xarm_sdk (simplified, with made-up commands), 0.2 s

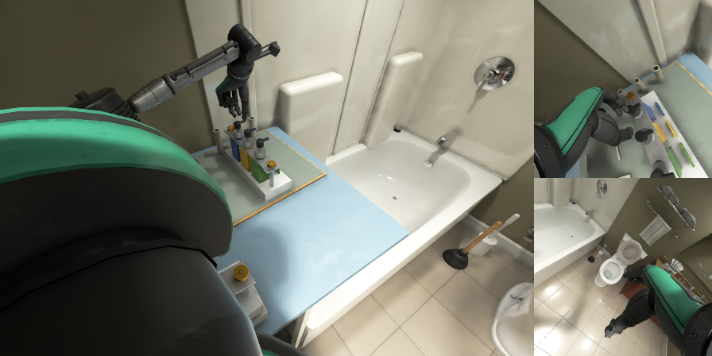R 423 -421 512, 0 0 -100, 100 0 0, 96, tips 15 -12 123, 21 106 124, 4 106 125, -13 107 122, -28 104 102. L 409 607 236, -1 -12 -99, -3 -99 12, 29, tips 15 -24 125, 24 -68 125, 6 -69 125, -10 -40 65, -21 -39 59. Base. Head 50 42. Camera 68 63 554, 46 57 -69, 76 -65 -3
right.set_servo_cartesian([422.8, -421.1, 511.8, -179.9, -0.1, 90.0])
right.set_gripper_position(850)
right.move_thumb(14.9, -12.0, 123.1)
right.move_index(21.1, 105.6, 124.2)
right.move_middle(3.9, 106.3, 125.3)
right.move_ring(-12.6, 106.7, 121.6)
right.move_little(-28.2, 104.4, 102.2)
left.set_servo_cartesian([409.4, 607.3, 236.2, 173.3, 0.4, -1.6])
left.set_gripper_position(259)
left.move_thumb(14.7, -24.4, 124.5)
left.move_index(23.7, -68.1, 124.9)
left.move_middle(6.1, -69.1, 125.0)
left.move_ring(-9.9, -40.0, 64.5)
left.move_little(-21.2, -38.8, 59.5)
base.move(0.0, 0.0, 0.0)
head.move(49.6, 42.1)

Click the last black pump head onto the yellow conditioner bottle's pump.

right.set_servo_cartesian([423.0, -420.4, 511.9, -179.9, 0.0, 90.0])
left.set_servo_cartesian([412.4, 660.1, 251.9, 173.4, 0.4, -1.6])
left.set_gripper_position(297)
left.move_thumb(14.7, -21.4, 124.5)
left.move_index(23.7, -72.1, 124.9)
left.move_middle(6.1, -72.1, 125.0)
left.move_ring(-10.0, -40.0, 65.9)
left.move_little(-20.9, -38.8, 59.7)
base.move(0.2, -0.1, 0.0)
head.move(49.5, 42.0)
